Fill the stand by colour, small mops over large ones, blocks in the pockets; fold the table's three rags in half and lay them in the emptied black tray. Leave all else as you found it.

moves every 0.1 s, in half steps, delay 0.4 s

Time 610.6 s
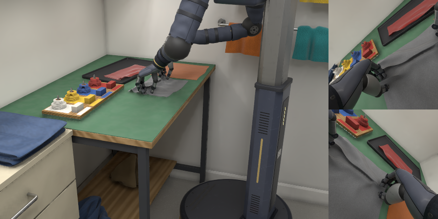C522 R502646711500600500406500533013t515534624i521562625m504563625r488562622l472564609e604582709 L483646662500600500594500467019t515470624i521436625m504437625r487436621l472434609e514576575

R500504500 L500496500t501495499i500502500m500501500r500504500l500504500
R500504500 Lt500496500i500503500m500504500r500503500
R500504500t500498500i500502500m500502500r500502500l500502500 L500498500t500497500i500501500m500501500r500505500l500505500
L500498500t500494498i500503499m500502499
R498504501t500495500i500504500m500504500r500504500l500504500 Lt500496500i500505500m500505500r500505500l500506500
R496504501 Li500504500m500505500r500505500l501506500
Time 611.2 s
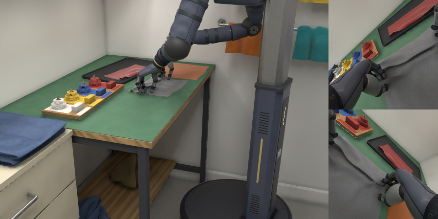C522 R502646711500600500406500533018t515530624i521563625m504564625r488564622l472566609e604582709 L483645662500600500594500467015t515468624i521437625m504437625r487439622l472437609e514575575

R497504503t500493500i500504500m500504500r500504500l500504500 Li500504500m500504500r500505500l501506500
R497504503t501494500i500503500e496498507 Lt500497501i500505500m500505500r500504500
Rt501492500i500505500m500505500r500504500l500504500 Lt500496500m500505500r500505500l500506500
R499502502t501493501i500505501m500505501 Lt500495500i500505500m500505500r500505500
R496502501t501491501i500507501m499507501r500504500l501504500 Lt500493500i500506500m500506500
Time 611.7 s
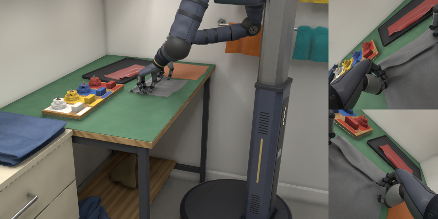C522 R501646711500600500406500533025t515527624i521567625m504567625r488568622l472570609e603582709 L483645662500600500594500467005t515463624i521443625m504443625r487446622l472445610e514575575

R496504501i500506501m499506501 Li500507499
R496504501t500492500i500507500m500507500r500503500l500503500 Lt500493498i500504499m500503499
R497504503i500506500l500502500 Lt501485496i499510497m500507497
R497504503t500493500i500507500m500506500r500504500l500504500 Lt501479493i498513495m501509496
R497504503t500495500l500503500 Lt501477492i498513495m501509496
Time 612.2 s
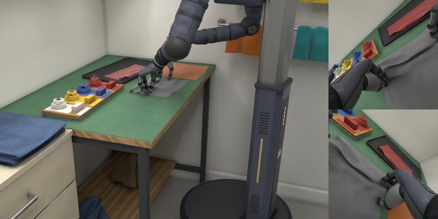C522 R500646712500600500406500533040t515519624i521573626m504574625r488574622l473576609e602581710 L483645662500600500594500467000t515462626i521447627m504448627r487452622l472451610e514575575

R496504501t500495500i500506500m500506501r500504500l500504500
R496504501
R495504504t500495499i500506499m500506500r500504500l500504500
R495504504m500506500
Rt499497500i500502500
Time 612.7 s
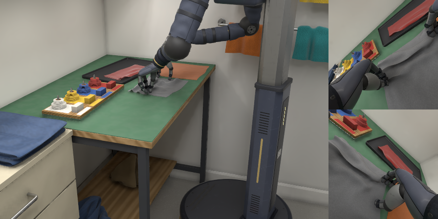C522 R499646712500600500406500533053t516512624i521580626m504580625r488578622l472580609e601581710 L483645662500600500594500467000t515461626i521447626m504449627r487452622l472452610e514575575

R496502501t500504501i500498501m500500501r500496500l500495500
Rt500511500i500494500m500497500l500495500
R496500501t501517499i500491500m500496500
R498496501t501516499i500492500m500496500r500498500
R500492500t500509499i500494500m500495500r500496500l500497500
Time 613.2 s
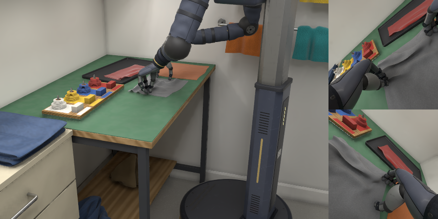C522 R498646712500600500406500533061t515508624i521586625m504583624r487582622l472585609e600581710 L483645662500600500594500467000t515461626i521447626m504449627r487453622l472452610e514575575

R504490499m500496500r500495500l500495500
R510488497t499497500i500499500m500499500r500498500l500498500
R513488496t499492501i500502500m500501500r500502500l500502500
R515492496t500490501i500503500m500503500r500505500l500505500
R517496495t500494501i500502500m500501500r500503500l500503500
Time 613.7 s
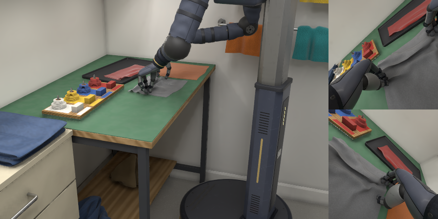C522 R498645713500600500406500533035t516526623i521576625m504577625r488576622l472578609e600581710 L483645662500600500594500467000t515461626i521447626m504449627r487453622l472452610e514575575

R517498495
R513498496
R508500498
hold
R500500500
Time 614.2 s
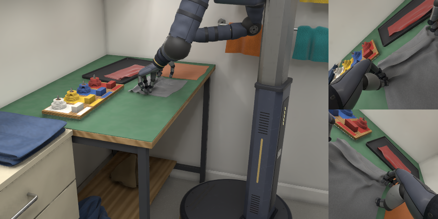C522 R502643711500600500406500533046t515517624i521578625m504578625r487578622l472580609e604581710 L483645662500600500594500467000t515461626i521447626m504449627r487453622l472452610e514575575

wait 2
R499504498
R499510498
R499512498
R499510498
R500508500
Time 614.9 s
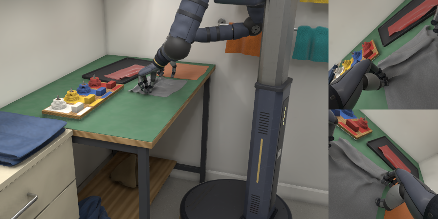C522 R503643711500600500406500533046t515517624i521578625m504577625r487578622l472580609e606581710 L483645662500600500594500467000t515461626i521447626m504449627r487453622l472452610e514575575

R500508500
R500508500
hold
R500502500
R500504500m500500501
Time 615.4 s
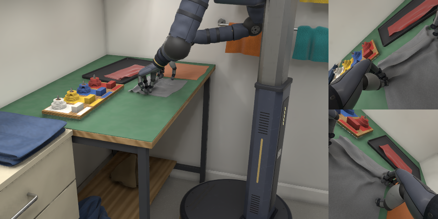C522 R503645711500600500406500533046t515517624i521578625m504577625r487578622l472580609e605581709 L483645662500600500594500467000t515461626i521447626m504449627r487453622l472452610e514575575

Rt500503500i500499500r500495500l500495500
Rt501509499i500496500m500499500
Rt501515498i500493499m500498499
Rt501515497i500493499m500496499r500497500l500498500
Rt500511498i500494499m500495500r500497500l500497500
Ri500496500r500496500l500496500
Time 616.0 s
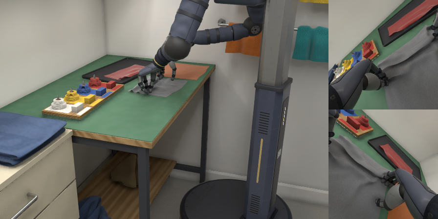C522 R503646710500600500406500533043t515518624i521576625m504577625r487574622l472576609e605581709 L483645662500600500594500467000t515461626i521447626m504449627r487453622l472452610e514575575

Rt500504500i500496500m500495500r500496500l500496500
Rr500496500l501496500
Rt500504500i500496500m500495500r500496500l501496500
Rt500502500l500496500
Rt500504499i500496499m500496500r500497500l500497500
